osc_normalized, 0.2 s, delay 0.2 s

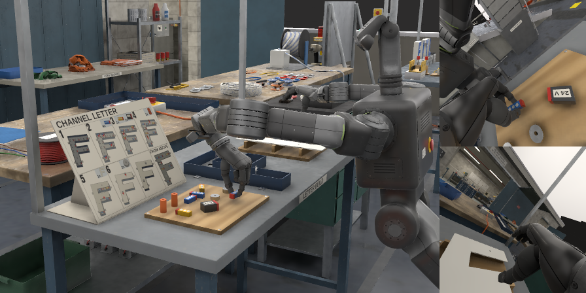R 490 -395 159, 60 -22 -77, 72 -26 64, 86, tips 15 -4 124, 21 98 125, 4 97 125, -12 98 122, -28 98 106. L 394 278 32, -5 1 -100, 100 -8 -5, 3, tips 15 -33 124, 16 -58 125, 7 -44 67, -10 -40 59, -21 -40 54. Base. Camera -293 1635 566, 46 -85 -25, -88 -48 1

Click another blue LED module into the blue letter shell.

[-0.002, 0.000, 0.001, 0.000, 0.000, 0.000, -0.80, 0.000, 0.000, 0.000, 0.000, 0.000, 0.000, 0.000, 0.000, 0.000, 0.000, 0.000, 0.000, 0.000, 0.000, 0.000, 0.055, -0.166, 0.059, 0.000, -0.006, 0.380, 1.00, 0.000, 0.000, 0.000, 0.000, 0.000, 0.000, 0.000, -0.007, -0.005, 0.000, -0.006, -0.011, -0.001, -0.004, -0.007, 0.000, 0.000, 0.000]
